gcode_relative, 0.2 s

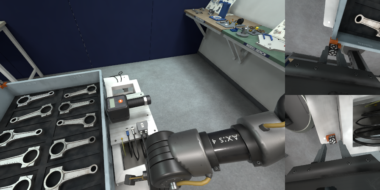R 413 -329 85, 0 0 -100, 99 -15 0, 40. L 488 425 177, -20 4 -98, -20 -98 0, 25. Base. Camera 389 -260 632, 59 -31 -75, -45 -89 1

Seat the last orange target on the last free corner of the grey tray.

T1 G91 G1 X0.0 Y0.0 Z-1.4
T2 G91 G1 X0.0 Y0.0 Z0.0 A0.0 B0.0 C0.0 S0.0
